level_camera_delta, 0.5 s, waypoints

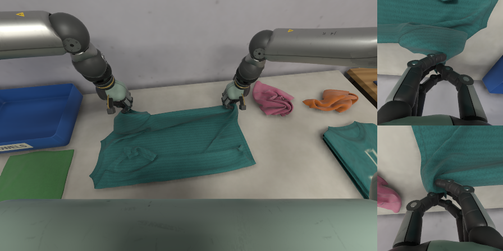R 194 549 465, -3 98 19, -99 0 -13, 0, tips 0 0 142, 23 -1 143, 0 16 149, -23 -4 142. L -261 481 393, -3 98 18, -99 0 -14, 0, tips 0 1 142, 23 3 143, 0 -13 148, -23 7 141. Base. Head 0 58. Camera 651, 0 85 53, 100 0 0

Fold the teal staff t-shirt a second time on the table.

R496504533493499499500t500515491i500496498m500478492r500500500 L492501562495501499500t500484490i500503498m500521492r500500500 B500500500
